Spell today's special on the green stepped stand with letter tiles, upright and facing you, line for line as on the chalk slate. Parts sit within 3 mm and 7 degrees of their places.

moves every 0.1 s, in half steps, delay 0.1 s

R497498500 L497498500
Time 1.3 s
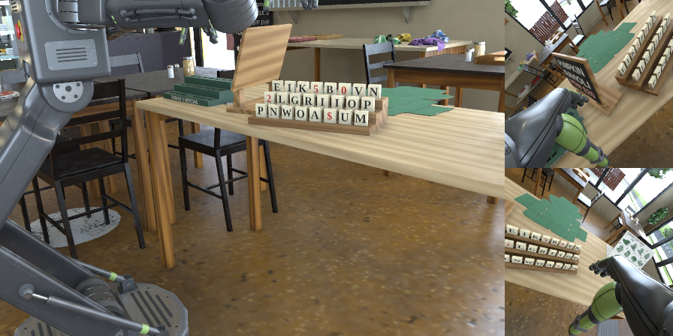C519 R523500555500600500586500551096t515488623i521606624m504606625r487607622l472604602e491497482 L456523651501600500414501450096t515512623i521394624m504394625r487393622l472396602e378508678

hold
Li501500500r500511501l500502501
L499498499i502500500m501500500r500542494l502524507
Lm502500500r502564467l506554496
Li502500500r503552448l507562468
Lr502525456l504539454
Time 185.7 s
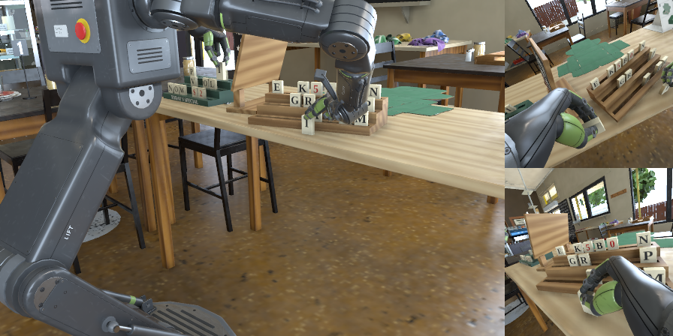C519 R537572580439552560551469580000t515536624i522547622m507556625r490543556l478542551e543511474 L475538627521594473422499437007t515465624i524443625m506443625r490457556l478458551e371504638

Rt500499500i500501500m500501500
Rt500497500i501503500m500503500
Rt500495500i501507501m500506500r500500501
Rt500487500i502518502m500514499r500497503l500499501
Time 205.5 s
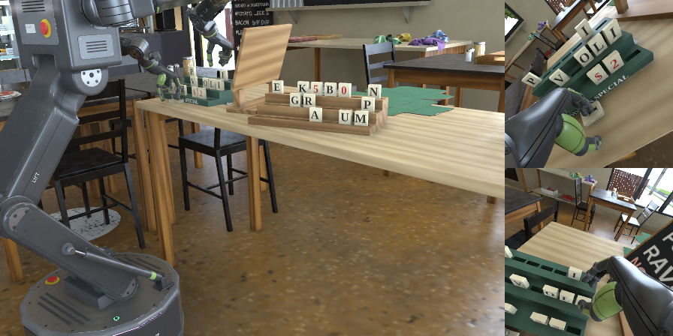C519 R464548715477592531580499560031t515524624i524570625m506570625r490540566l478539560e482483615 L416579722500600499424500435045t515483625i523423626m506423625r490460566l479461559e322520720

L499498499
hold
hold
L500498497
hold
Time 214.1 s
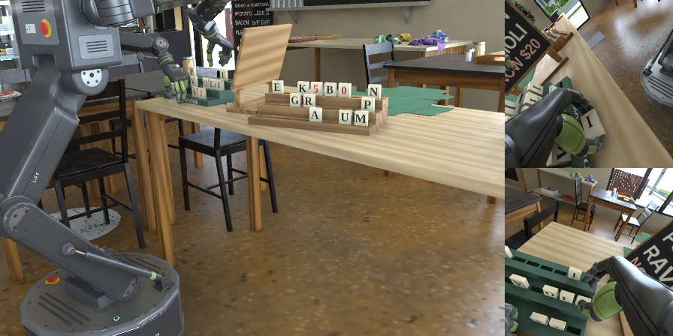C519 R464548715477592531580499560031t515524624i524570625m506570625r490540566l478539560e482483615 L420582725500600501430499572049t516486624i523422625m506422625r490460562l479460555e339515721

L484496485500478500500r500500497l500500498
L481496482500470500500
L481498482501466499500r500499498l500499498
L485500484501466499500
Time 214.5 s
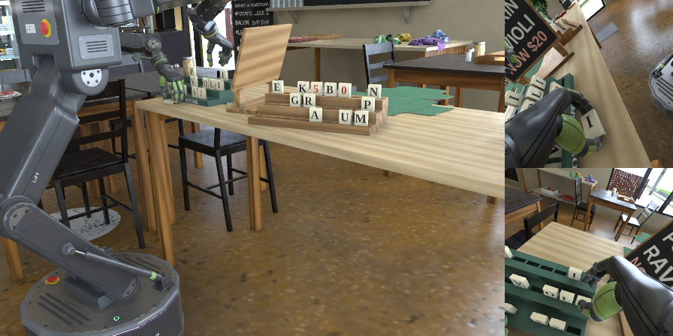C519 R464548715477592531580499560031t515524624i524570625m506570625r490540566l478539560e482482615 L417582722499600501418499558049t516486624i523422625m506422625r491460559l479460553e331514722

L489500488500468500500
L493500493500476500500r499499499l500499499e483488502
L497500494500488500500
hold
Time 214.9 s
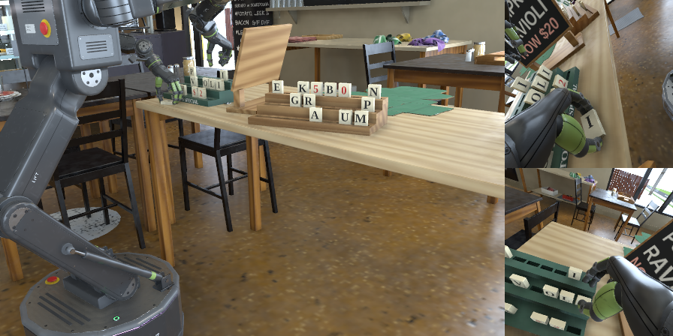C519 R464548715477592531580499560031t515524624i524570625m506570625r490540566l478539560e482483615 L415582720500600501408500540049t516486624i523422625m506422625r490459557l478458552e324512722

Lt500480497r500499499l500500499
hold
Lt500489499i500505500m500506499
Lt500499500i500501500m500501500r500500501l500500501
Lt500502500i500498500m500498500r500501501l500500501
Lt500504500i500496500m500496500
Lt500505500i500493500m500493500r500501502l500500501
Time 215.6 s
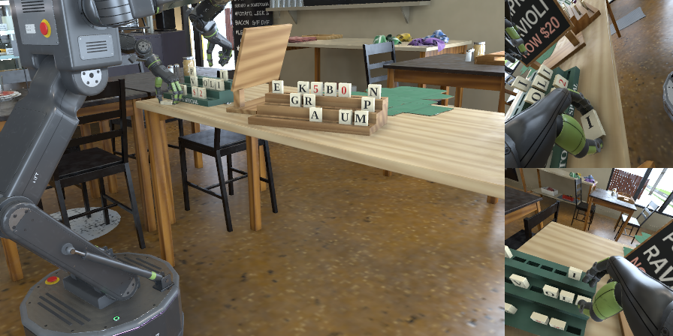C519 R464548715477592531580499560031t515524624i524570625m506570625r490540566l478539560e482483615 L415582720500600500408500540052t515488624i523421625m506421625r490459557l478458552e323512722

Li500493500m500493500r500500504l501502503
Lt500501500i500493500m500494500r500501504l500501503
Li501495500m501496500l501502505
L499496499m501497500r500500502l500500503
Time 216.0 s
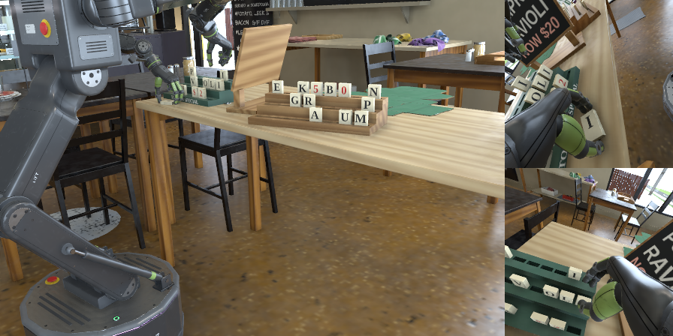C519 R464548715477592531580499560031t515524624i524570625m506570625r490540566l478539560e482483615 L415582720500600500408500540063t515492624i523414625m506415625r490460561l478460555e323512722

L499488499r500500502
L500482497i500501500r500500502l500500502
L501476499i500503500m500502500r500500502
L500480500500490500500r500500502
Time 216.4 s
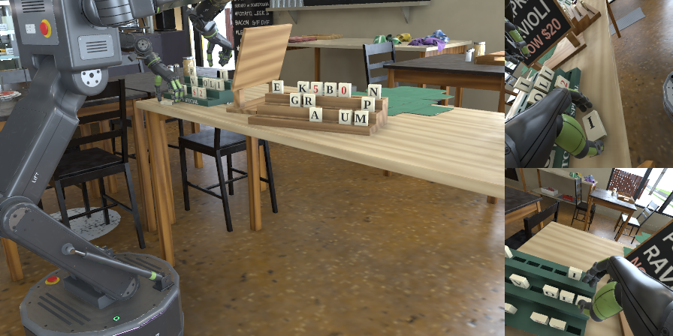C519 R464548716477592531580499560031t515524624i524570625m506570625r490540566l478539560e482483615 L415580720500600501408499540064t515491624i524413625m507412625r490460563l478460558e323511723

L499488499500470500500r500500502
L499496499500452500500r500500502l501500501
L500498497501442499500e483494499
L500498494501438499500l501501501e482526492
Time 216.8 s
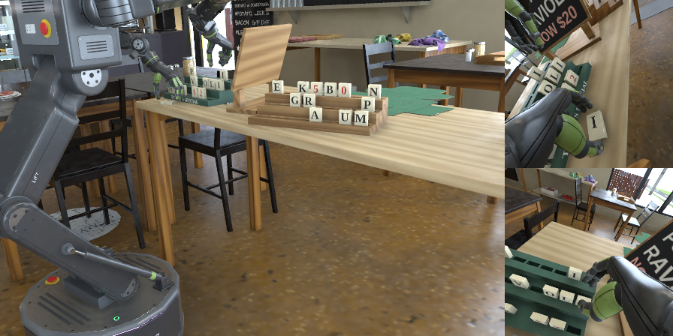C519 R464548715477592531580499560031t515524624i524570625m506570625r490540566l478539560e482483615 L415578721499600500401499515062t515491624i524415625m507414625r490460566l479460559e320508723

L502498493500434500500e486556485
L502498496500422500500e495572480
L503496500501410499500
L501496501504402499500
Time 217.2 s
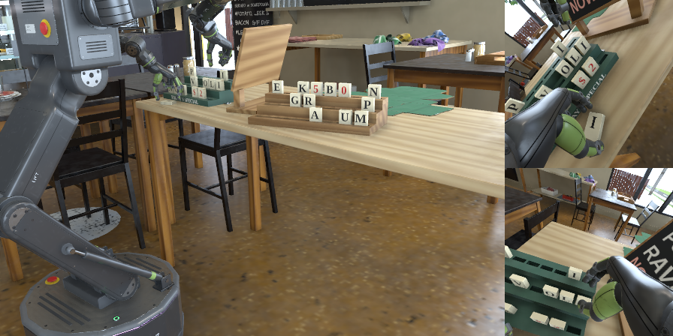C519 R464548715477592531580499560031t515524624i524570625m506570625r490540566l478539560e482483615 L414578720499600499408499462062t515491624i524415625m507414625r490460566l479461560e317518720

L503496500504400499500
L501496499503412500500
L500496497503434500500
L493500504501462501500
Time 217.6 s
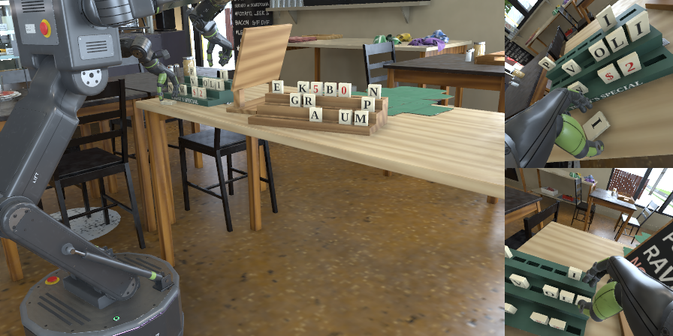C519 R464548715477592531580499560031t515524624i524570625m506570625r490540566l478539560e482483615 L415578720500600500452500412062t515491624i524415625m507414625r490460566l479461560e327528717

L485500511
L486500508499498501500
hold
hold
